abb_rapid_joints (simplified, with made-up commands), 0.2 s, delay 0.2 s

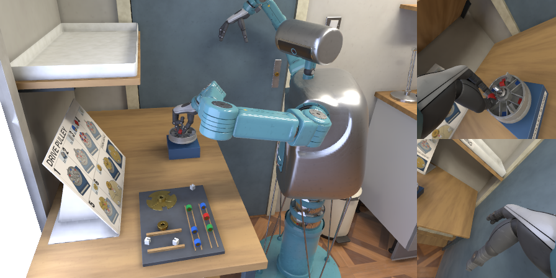R joints 158 68 -94 101 -79 103 -146, 418 -366 383, 0 0 -100, 100 0 0, 96, tips 15 -12 123, 21 106 124, 4 106 125. L joints 115 33 -100 117 53 -73 84, 546 80 117, 17 -2 -99, -98 14 -17, 2, tips 15 -33 124, 16 -57 125, 7 -45 63. Torso joints 244. Base. Camera 215 1153 694, 17 -86 -48, -98 -21 2
T_ROB_R: MoveAbsJ [157.8,67.6,-94.0,100.8,-79.5,103.1,-145.9], v10, fine, tool0;
T_ROB_R: g_MoveTo 96.0;
T_ROB_R: Set_thumb [15.0,-12.0,123.1];
T_ROB_R: Set_index [21.2,105.6,124.3];
T_ROB_R: Set_middle [4.0,106.3,125.3];
T_ROB_L: MoveAbsJ [114.8,33.5,-100.4,116.9,52.7,-73.1,84.2], v10, fine, tool0;
T_ROB_L: g_MoveTo 2.4;
T_ROB_L: Set_thumb [15.2,-33.5,123.9];
T_ROB_L: Set_index [16.4,-57.2,125.2];
T_ROB_L: Set_middle [6.6,-44.6,63.4];
Set_torso [244.1];
Set_base [0.0,0.0,0.0];

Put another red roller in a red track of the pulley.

T_ROB_L: MoveAbsJ [114.3,32.5,-100.2,114.9,54.2,-74.9,85.8], v40, fine, tool0;
T_ROB_L: g_MoveTo 0.0;
T_ROB_L: Set_thumb [16.9,-45.4,120.4];
T_ROB_L: Set_index [17.8,-45.8,121.3];
T_ROB_L: Set_middle [6.5,-44.6,63.2];
Set_base [0.0,0.3,0.0];
